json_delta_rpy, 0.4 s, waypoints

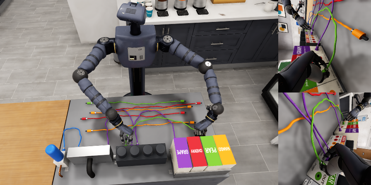R 696 -97 932, 62 -13 -77, -1 98 -18, 6, tips 15 32 124, 16 61 125, 6 44 73, -10 40 65, -21 39 59. L 690 389 928, 61 5 -79, -2 100 5, 6, tips 15 -32 124, 15 -62 126, 6 -44 73, -10 -41 62, -22 -39 57. Base. Camera 1167 -16 2052, -62 2 -79, 5 100 -2

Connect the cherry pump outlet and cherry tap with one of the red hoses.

{"right": {"position": {"x": -76.3, "y": -61.1, "z": 40.8}, "rotation": {"roll": 1.9, "pitch": -1.4, "yaw": -18.2}, "grip": 0.07, "thumb": {"thumb_x": -0.1, "thumb_y": -0.9, "thumb_z": 0.1}, "index": {"index_x": -0.3, "index_y": 1.2, "index_z": 0.1}, "middle": {"middle_x": 0.0, "middle_y": 0.1, "middle_z": 0.8}, "ring": {"ring_x": -0.1, "ring_y": 0.0, "ring_z": 0.1}, "little": {"little_x": 0.2, "little_y": 0.1, "little_z": 0.1}}, "left": {"position": {"x": -76.8, "y": -18.7, "z": 42.8}, "rotation": {"roll": 4.9, "pitch": -1.4, "yaw": 17.8}, "grip": 0.07, "thumb": {"thumb_x": -0.2, "thumb_y": 1.3, "thumb_z": -0.4}, "index": {"index_x": 0.2, "index_y": 0.2, "index_z": 0.1}, "middle": {"middle_x": -0.2, "middle_y": -0.2, "middle_z": 0.7}, "ring": {"ring_x": 0.3, "ring_y": 1.2, "ring_z": 3.8}, "little": {"little_x": 0.8, "little_y": -0.1, "little_z": 3.2}}}
